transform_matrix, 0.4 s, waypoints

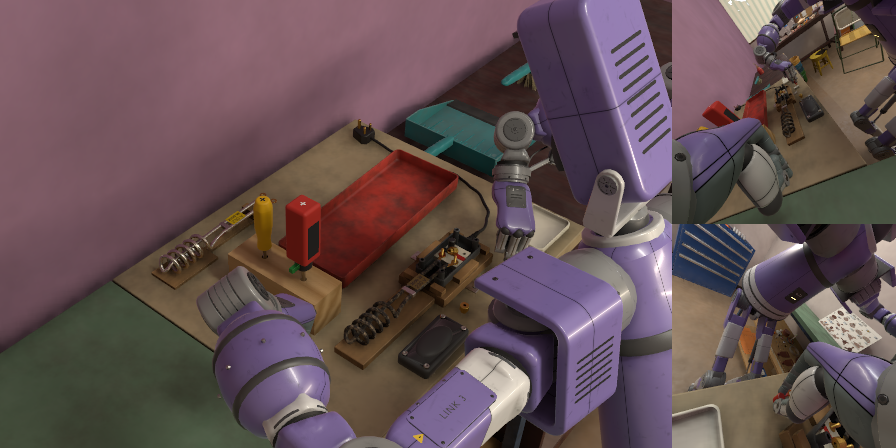R 351 -134 880, -5 16 -99, -78 61 14, 0, tips 15 36 124, 16 58 126, 6 45 63, -10 43 56. L 329 359 982, 0 0 -100, -36 93 0, 0, tips 21 -44 80, 17 -46 124, 6 -44 75, -10 -40 66. Base. Camera -335 856 1926, 58 -50 -64, -64 -77 2
right matrix: -0.621 -0.782 -0.054 0.351 -0.778 0.606 0.164 -0.134 -0.096 0.144 -0.985 0.880; gripper: 0.000; thumb: 0.015 0.036 0.124; index: 0.016 0.058 0.126; middle: 0.006 0.045 0.063; ring: -0.010 0.043 0.056
left matrix: -0.932 -0.363 -0.001 0.329 -0.363 0.932 0.003 0.359 0.000 0.003 -1.000 0.982; gripper: 0.000; thumb: 0.021 -0.044 0.080; index: 0.017 -0.046 0.124; middle: 0.006 -0.044 0.075; ring: -0.010 -0.040 0.066
base: 0.000 0.000 0.000

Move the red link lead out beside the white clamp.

right matrix: -0.621 -0.782 -0.053 0.351 -0.778 0.607 0.164 -0.135 -0.096 0.143 -0.985 0.876; thumb: 0.017 0.046 0.121; index: 0.018 0.048 0.122
left matrix: -0.932 -0.363 -0.001 0.329 -0.363 0.932 0.001 0.359 0.000 0.002 -1.000 0.982; index: 0.017 -0.047 0.125; ring: -0.010 -0.040 0.067
base: -0.001 0.000 0.000
